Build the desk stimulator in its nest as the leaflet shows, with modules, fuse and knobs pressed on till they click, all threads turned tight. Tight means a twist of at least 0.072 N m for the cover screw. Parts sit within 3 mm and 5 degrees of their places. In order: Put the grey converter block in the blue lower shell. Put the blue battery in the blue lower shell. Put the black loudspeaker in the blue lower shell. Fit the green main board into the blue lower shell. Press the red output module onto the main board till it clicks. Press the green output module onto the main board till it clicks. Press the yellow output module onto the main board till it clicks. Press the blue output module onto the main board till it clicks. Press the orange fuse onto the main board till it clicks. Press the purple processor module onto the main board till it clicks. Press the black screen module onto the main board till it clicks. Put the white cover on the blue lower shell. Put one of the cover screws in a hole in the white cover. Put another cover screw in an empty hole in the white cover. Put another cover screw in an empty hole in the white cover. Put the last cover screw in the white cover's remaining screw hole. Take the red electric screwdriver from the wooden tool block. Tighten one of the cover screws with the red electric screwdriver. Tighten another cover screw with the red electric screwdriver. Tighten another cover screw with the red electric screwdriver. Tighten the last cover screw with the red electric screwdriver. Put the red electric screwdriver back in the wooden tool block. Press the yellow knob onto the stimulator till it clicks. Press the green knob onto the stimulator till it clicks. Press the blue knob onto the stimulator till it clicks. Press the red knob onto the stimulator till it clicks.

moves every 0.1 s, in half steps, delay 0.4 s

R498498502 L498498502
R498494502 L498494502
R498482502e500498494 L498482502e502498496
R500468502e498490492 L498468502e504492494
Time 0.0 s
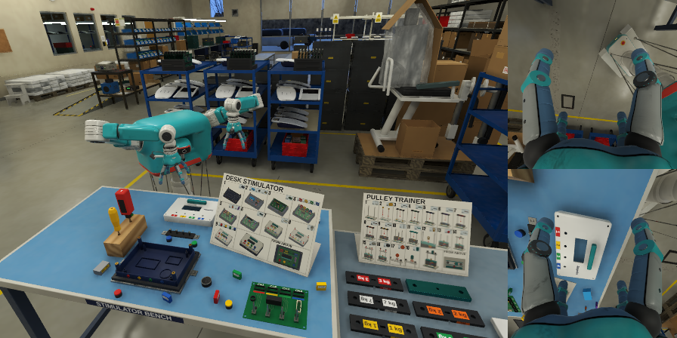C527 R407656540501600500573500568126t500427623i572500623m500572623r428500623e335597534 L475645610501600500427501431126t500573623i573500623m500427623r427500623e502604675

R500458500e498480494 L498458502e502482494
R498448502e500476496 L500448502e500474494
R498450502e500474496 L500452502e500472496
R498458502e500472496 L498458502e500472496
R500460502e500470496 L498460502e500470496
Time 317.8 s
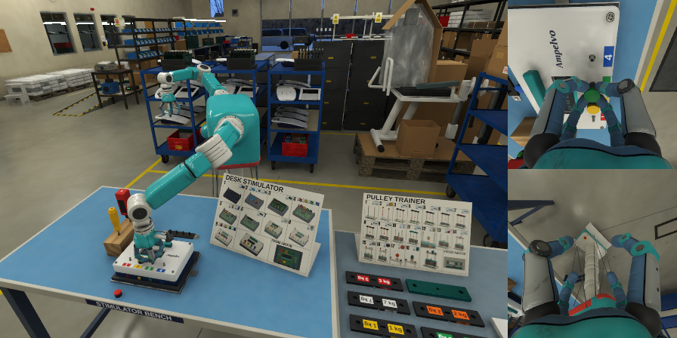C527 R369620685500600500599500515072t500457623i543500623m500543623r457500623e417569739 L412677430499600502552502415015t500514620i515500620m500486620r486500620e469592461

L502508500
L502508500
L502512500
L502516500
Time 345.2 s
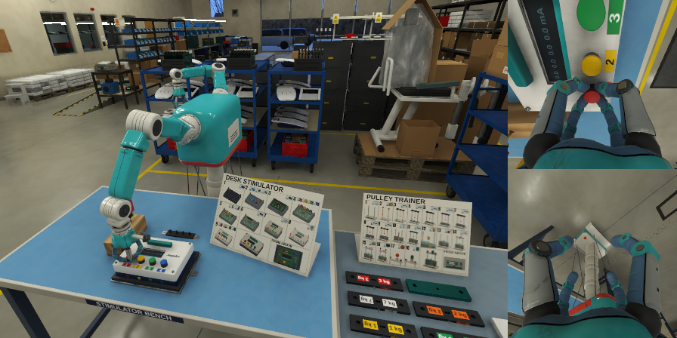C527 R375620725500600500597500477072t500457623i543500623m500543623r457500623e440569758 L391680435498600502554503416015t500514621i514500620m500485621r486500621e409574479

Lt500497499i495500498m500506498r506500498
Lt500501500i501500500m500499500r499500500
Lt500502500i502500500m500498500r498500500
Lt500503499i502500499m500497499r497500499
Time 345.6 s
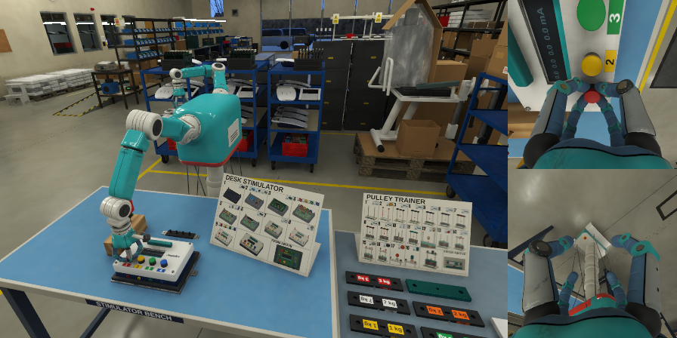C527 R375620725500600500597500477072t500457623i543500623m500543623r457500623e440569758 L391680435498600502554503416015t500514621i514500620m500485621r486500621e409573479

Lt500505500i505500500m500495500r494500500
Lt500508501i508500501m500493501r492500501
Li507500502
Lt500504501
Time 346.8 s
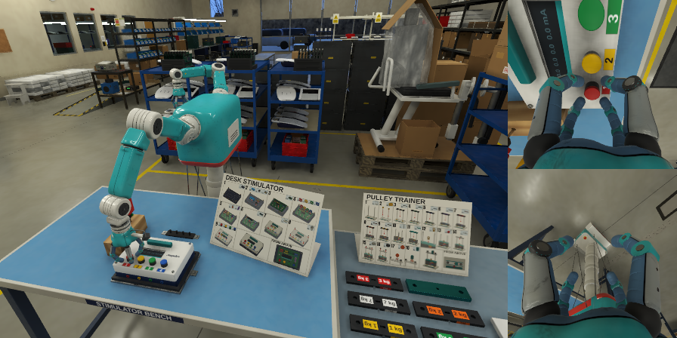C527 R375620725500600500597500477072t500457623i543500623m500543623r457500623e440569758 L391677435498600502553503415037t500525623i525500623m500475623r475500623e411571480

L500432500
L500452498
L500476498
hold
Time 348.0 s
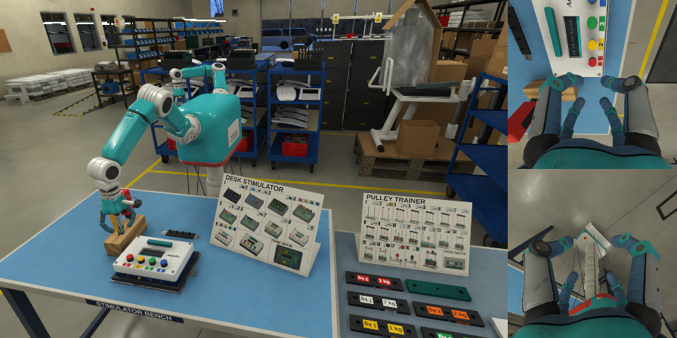C527 R375620725500600500597500477072t500457623i543500623m500543623r457500623e440569758 L390646435498600502553502415038t500525623i526500623m500474623r475500623e419555489

hold
hold
hold
hold
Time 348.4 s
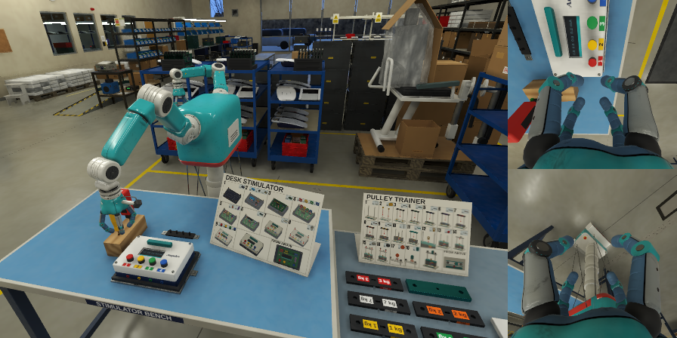C527 R375620725500600500597500477072t500457623i543500623m500543623r457500623e440569758 L390646435498600502553502415038t500525623i526500623m500474623r475500623e419555489

hold
hold
hold
hold
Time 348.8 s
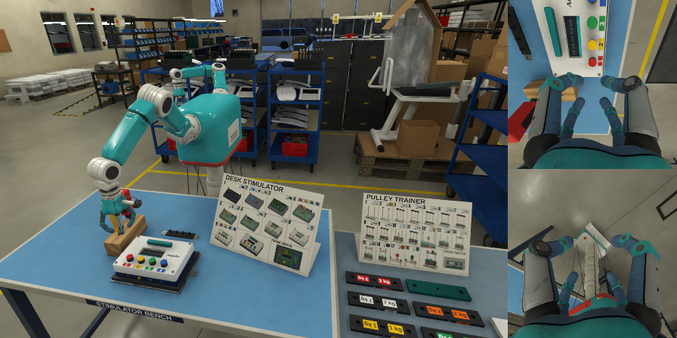C527 R375620725500600500597500477072t500457623i543500623m500543623r457500623e440569758 L390646435498600502553502415038t500525623i526500623m500474623r475500623e419555489

hold
hold
hold
hold
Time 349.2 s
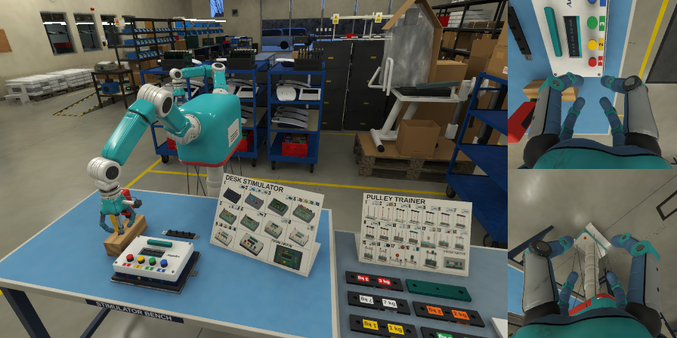C527 R375620725500600500597500477072t500457623i543500623m500543623r457500623e440569758 L390646435498600502553502415038t500525623i526500623m500474623r475500623e419555489

done
